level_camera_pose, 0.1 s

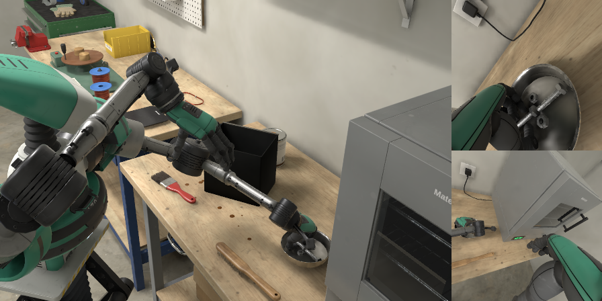R -50 557 885, 0 100 0, 97 0 -23, 96, tips 15 -12 123, 21 106 124, 4 106 125, -13 107 122, -28 104 102. L 219 1001 1096, -14 97 20, -82 0 -57, 11, tips 17 -29 106, 17 -65 108, 6 -43 74, -10 -40 66, -21 -39 60. Camera 1014, 0 52 85, 100 0 0
R487639471500600500597500477096t500500500i500500500m500500500r500500500l500500500 L555750524486597520418500443011t500500500i500500500m500500500r500500500l500500500

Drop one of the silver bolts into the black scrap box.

L555750524486597520418500443004t500495500i500505500
